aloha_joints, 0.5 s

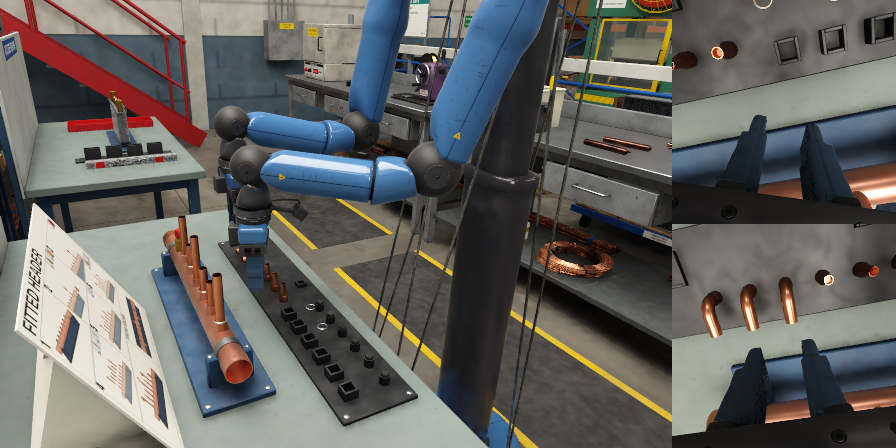R joints -7 5 99 0 -104 1, 459 -173 129, 0 0 -100, -9 100 0, 32. L joints -25 11 84 0 -96 7, 468 36 93, 0 0 -100, 31 95 0, 32. Torso joints 839. Base. Camera 647 860 555, -36 -85 -38, -93 38 2
[-0.433, 0.200, 1.466, 0.000, -1.667, 0.122, 0.34, -0.114, 0.079, 1.733, -0.004, -1.816, 0.019, 0.34, 0.839, 0.000, 0.000, 0.000]

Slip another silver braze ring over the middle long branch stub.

[-0.572, -0.005, 1.561, 0.003, -1.559, -0.121, 0.34, -0.113, 0.080, 1.732, -0.004, -1.815, 0.019, 0.34, 0.839, 0.000, 0.000, 0.000]
